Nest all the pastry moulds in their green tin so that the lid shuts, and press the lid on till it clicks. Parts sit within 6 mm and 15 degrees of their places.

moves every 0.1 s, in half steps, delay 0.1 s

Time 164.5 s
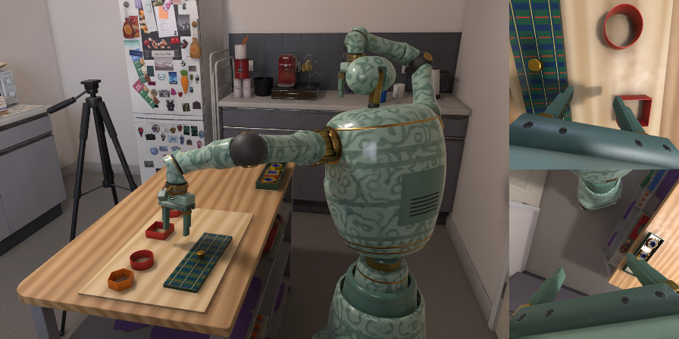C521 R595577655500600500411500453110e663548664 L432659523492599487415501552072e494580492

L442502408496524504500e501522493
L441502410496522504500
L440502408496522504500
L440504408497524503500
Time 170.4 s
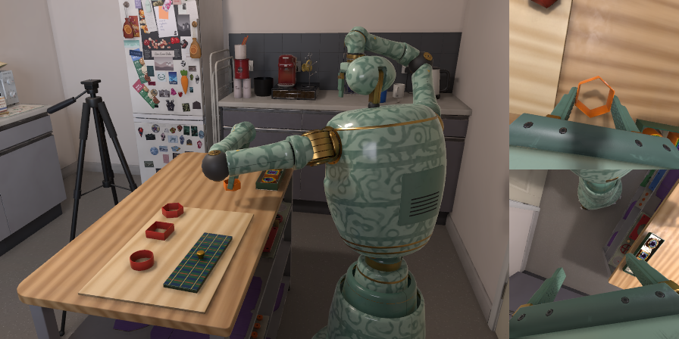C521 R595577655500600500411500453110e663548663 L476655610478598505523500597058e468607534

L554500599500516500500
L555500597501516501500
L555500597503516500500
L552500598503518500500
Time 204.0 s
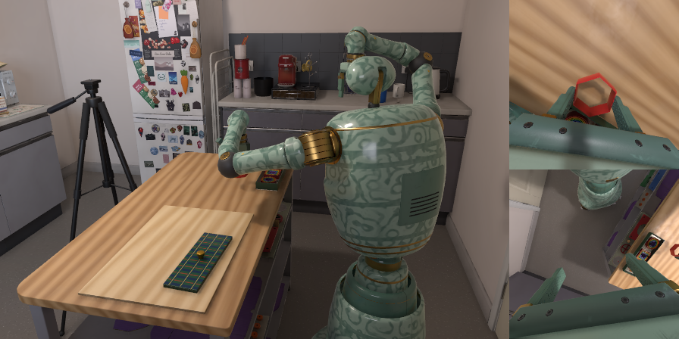C521 R595577655500600500411500453110e663548663 L482656648500600499477501597066e475622577

L572500578503496500500
L572500578503496500500
L573502581501496499500
L573502581501496499500
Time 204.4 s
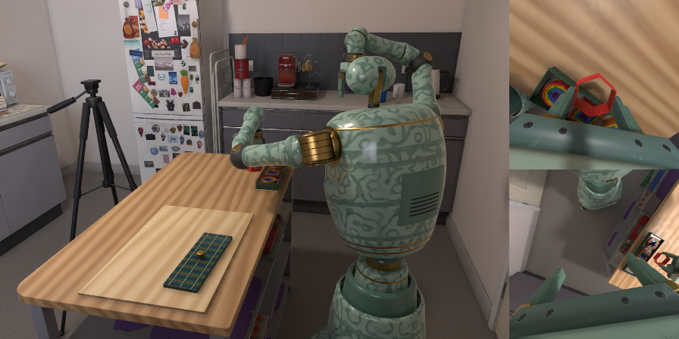C521 R595577655500600500411500453110e663548663 L500656668501600499474501597066e488620599

L573502581501496501500
L571504577
L565504571503498500500
L554504562503496500500
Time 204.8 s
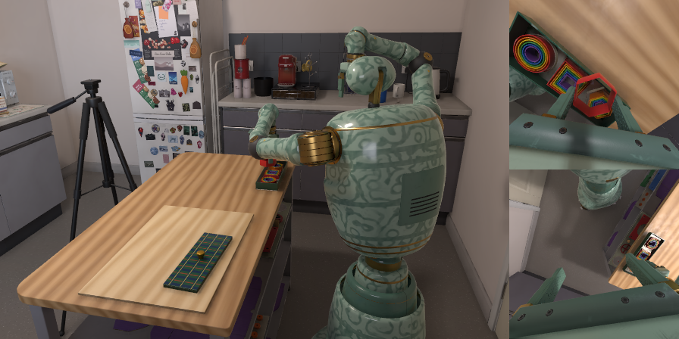C521 R595577655500600500411500453110e663548663 L514657683500600499472501596066e501617611

L539506543503496500500
L523504526
L509502511
hold
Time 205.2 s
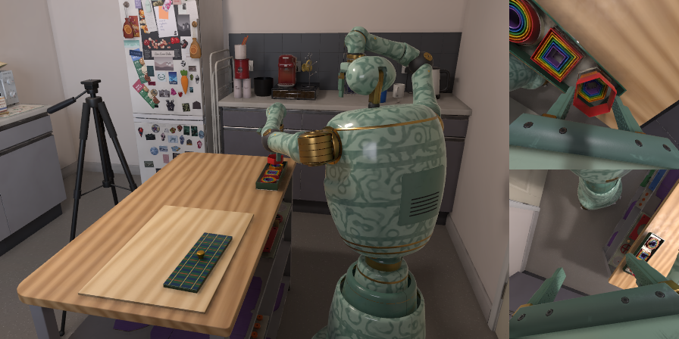C521 R595577655500600500411500453110e663548663 L522658691500600499470501595066e514613619

hold
L499500499
L501502499
L504510496
L505520494
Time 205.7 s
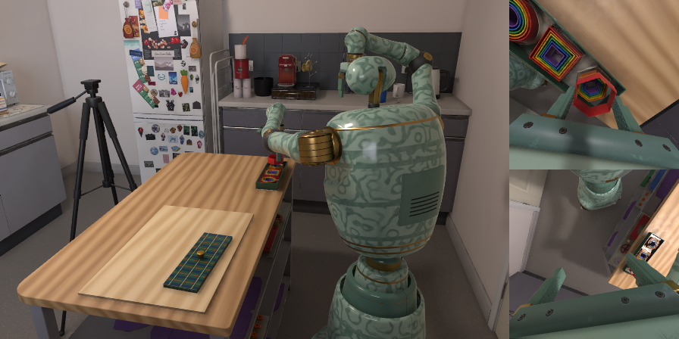C521 R595577655500600500411500453110e663548664 L522658691500600500470500595066e515613619

L504528496
L504528498
L501522499
L499518499
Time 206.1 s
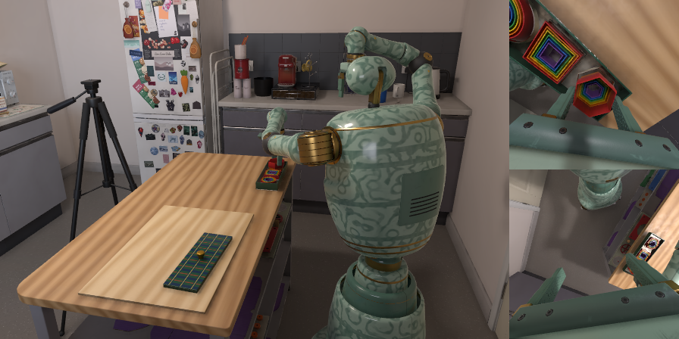C521 R595577655500600500411500453110e663548664 L522664691500600500470500595066e515617619

L497518497
L499520499
L500518500
L501512499
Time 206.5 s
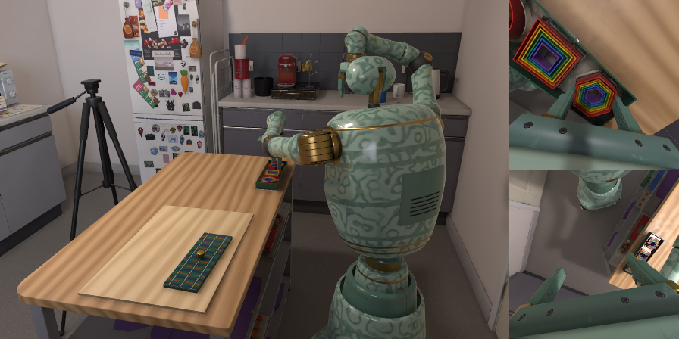C521 R595577655500600500411500453110e663548664 L522669690500600500470500595066e515619618

L501510499
hold
hold
L501508499500500500510
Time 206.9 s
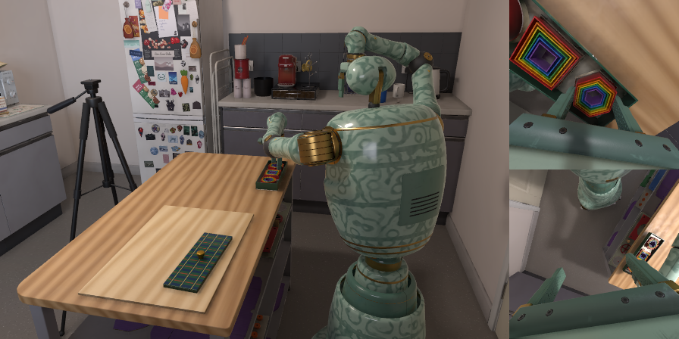C521 R595577655500600500411500453110e663548664 L522669690500600500470500595066e515619618

L501508499500500500508
L500498500
L500470500
L498448496
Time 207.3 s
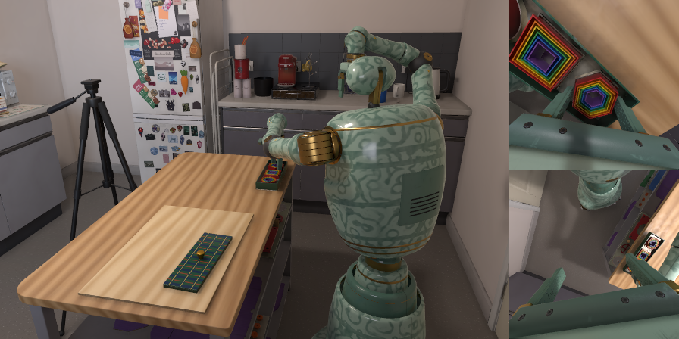C521 R595577655500600500411500454110e663548664 L522669690500600499470501595074e515619618

L489454474500502500500
L477470450500506500462
L465482425500508500500
L457490408499510499500
